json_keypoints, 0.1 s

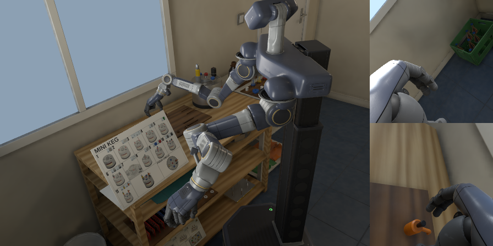R 593 -452 96, 0 0 -100, 99 17 0, 51, tips 15 14 124, 24 80 125, 7 80 126, -10 40 66, -22 39 59. L 445 502 257, 0 0 -100, -95 -33 0, 45, tips 15 -17 124, 24 -76 126, 7 -77 125, -10 -40 66, -21 -40 60. Base. Camera 406 1125 979, 1 -85 -52, -100 4 -8
{"right": {"points": [593.4, -451.6, 216.1, 558.2, -457.9, 96.2, 628.6, -445.7, 96.1], "thumb": [15.1, 13.5, 124.4], "index": [23.6, 80.0, 125.3], "middle": [6.9, 80.0, 125.6], "ring": [-9.9, 39.9, 65.8], "little": [-21.7, 39.2, 59.1]}, "left": {"points": [445.3, 501.8, 377.3, 414.5, 491.2, 257.3, 475.6, 512.2, 257.2], "thumb": [15.0, -16.8, 124.1], "index": [23.8, -76.2, 125.5], "middle": [6.5, -76.6, 125.4], "ring": [-9.9, -40.4, 66.1], "little": [-21.0, -39.5, 59.6]}, "base": [0.0, 0.0, 0.000]}

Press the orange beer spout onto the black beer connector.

{"right": {"points": [596.3, -448.5, 213.6, 561.1, -455.2, 93.5, 631.6, -442.0, 93.6], "thumb": [15.2, 13.6, 124.4], "index": [24.4, 79.9, 125.4], "middle": [6.8, 80.5, 125.4], "ring": [-10.0, 40.3, 66.0], "little": [-21.4, 39.3, 59.2]}, "left": {"points": [445.0, 501.8, 377.4, 414.4, 491.2, 257.5, 475.3, 512.1, 257.4], "thumb": [15.1, -16.8, 124.1], "index": [23.8, -75.9, 125.5], "ring": [-10.0, -40.5, 65.3], "little": [-20.7, -39.5, 59.7]}}
